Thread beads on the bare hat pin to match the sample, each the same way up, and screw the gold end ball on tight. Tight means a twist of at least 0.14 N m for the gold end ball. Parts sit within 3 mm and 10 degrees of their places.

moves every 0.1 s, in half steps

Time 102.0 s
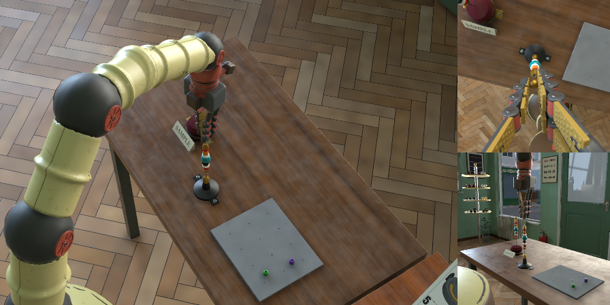C553 R490834516500600500577500437011e446716433

R502530498
R502532498
R500518498500500498500
R499508496
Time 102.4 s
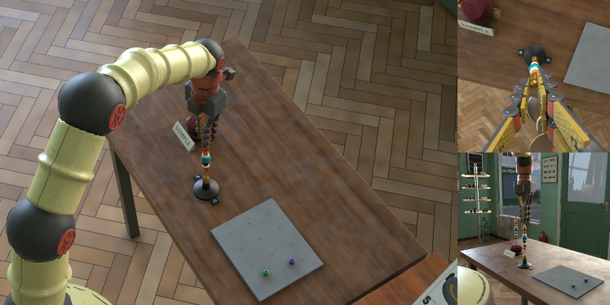C553 R491840516500600500577500437011e447718435

R499504496
R499506496
R499510496
hold
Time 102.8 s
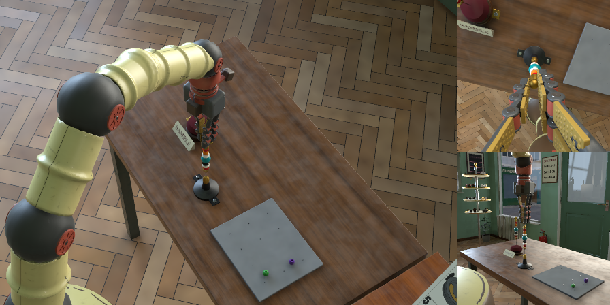C553 R490840516501600500577500437011e447718435

hold
R499502496
R499494494
R499492494
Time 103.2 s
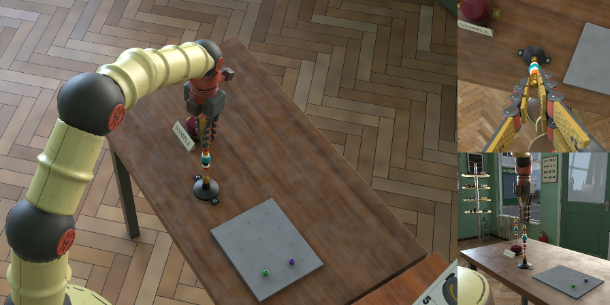C553 R490840516501600500577499437011e447718435

R501492492
R501492494
hold
hold
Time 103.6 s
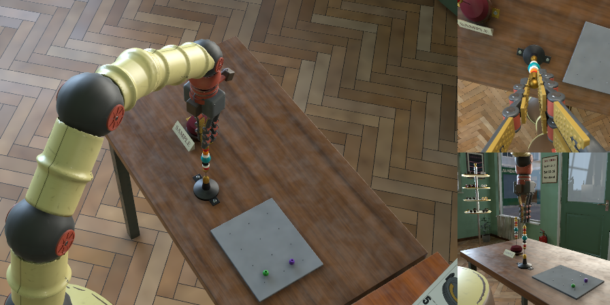C553 R490839515500600500577500437011e446718434

hold
R499500496
R499502496
R499504496
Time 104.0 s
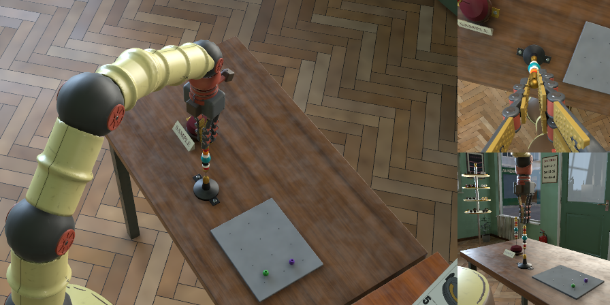C553 R490840516500600500577500437011e446718435

R502504498
R502506498
R502504498
R499502496
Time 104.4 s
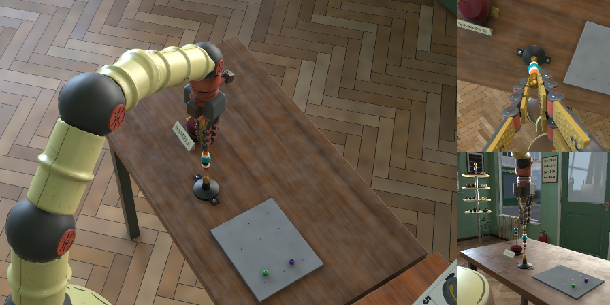C553 R490841516500600500577500437011e447718435

hold
hold
R500500498500546500500
R500500498500594500500
R500500498500614500500
